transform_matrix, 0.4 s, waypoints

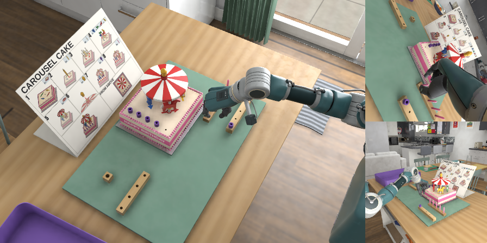R 516 -230 112, 11 -18 -98, 87 50 1, 14, tips 15 26 124, 15 68 126, 7 44 74, -10 40 66, -21 39 59. Base. Camera 225 450 1143, 29 -48 -82, -86 -52 0
matrix: -0.485 0.868 0.107 0.516 0.850 0.497 -0.176 -0.230 -0.206 0.006 -0.979 0.112; gripper: 0.014; thumb: 0.015 0.026 0.124; index: 0.015 0.068 0.126; middle: 0.007 0.044 0.074; ring: -0.010 0.040 0.066; little: -0.021 0.039 0.059
base: 0.000 0.000 0.000

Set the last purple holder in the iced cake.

matrix: -0.349 0.935 0.065 0.471 0.913 0.355 -0.203 -0.265 -0.212 -0.012 -0.977 0.073; gripper: 0.015; ring: -0.010 0.040 0.065
base: 0.000 0.000 0.001
